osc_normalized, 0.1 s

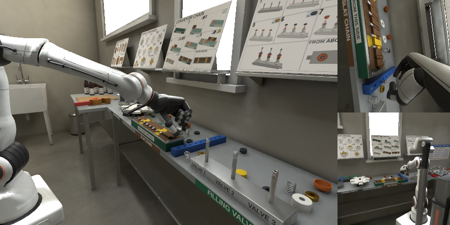R 604 -333 90, 24 -59 -77, 96 28 9, 8, tips 25 45 155, 25 88 157, 9 61 105, -14 57 94, -30 55 85. Base. Camera 22 -755 364, 73 64 -25, 66 -75 1

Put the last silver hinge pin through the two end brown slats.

[0.009, -0.013, -0.022, -0.029, -0.008, 0.054, 0.88, 0.000, 0.000, 0.000, 0.000, 0.000, 0.000, 0.000, 0.000, 0.000, 0.000, 0.000, 0.000, 0.000, 0.000, 0.000, 0.000, 0.000, 0.000]
